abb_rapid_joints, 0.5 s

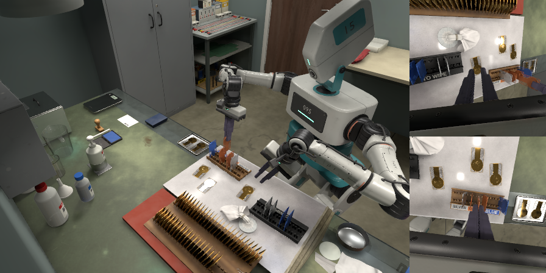R joints 98 37 -76 106 97 -103 50, 444 -136 178, 10 4 -99, 34 -94 0, 1. L joints 95 56 -75 115 103 -79 88, 445 140 182, 19 -41 -89, 41 -79 46, 16. Torso joints 250. Base. Camera 914 750 942, -30 -74 -60, -92 40 -3
T_ROB_R: MoveAbsJ [97.7,36.7,-75.6,105.5,96.5,-102.6,50.0], vmax, fine, tool0;
T_ROB_R: g_MoveTo 0.7;
T_ROB_L: MoveAbsJ [94.8,56.1,-75.2,114.8,102.9,-78.8,87.7], vmax, fine, tool0;
T_ROB_L: g_MoveTo 15.8;
Set_torso [250.3];
Set_base [0.0,0.0,0.0];

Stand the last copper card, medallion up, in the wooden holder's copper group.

T_ROB_R: MoveAbsJ [91.1,38.5,-80.8,109.5,89.3,-95.2,50.7], vmax, fine, tool0;
T_ROB_R: g_MoveTo 0.0;
T_ROB_L: MoveAbsJ [101.5,47.5,-86.0,118.4,91.8,-94.3,95.4], vmax, fine, tool0;
Set_torso [249.1];
